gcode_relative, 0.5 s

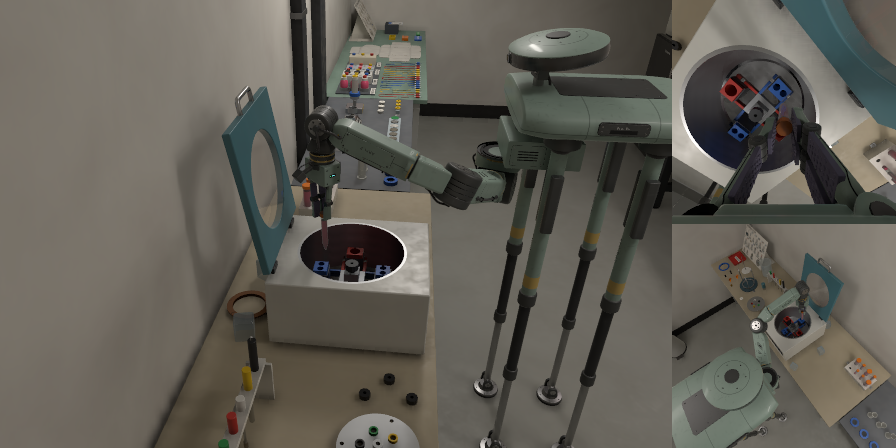R 701 278 304, 0 -1 -100, 70 -71 0, 18. Base. Camera 501 1542 1036, 11 -85 -52, -99 -13 0

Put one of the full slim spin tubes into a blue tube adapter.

G91 G1 X0.3 Y2.1 Z-5.3 A0.0 B-0.3 C-0.3 S8.5
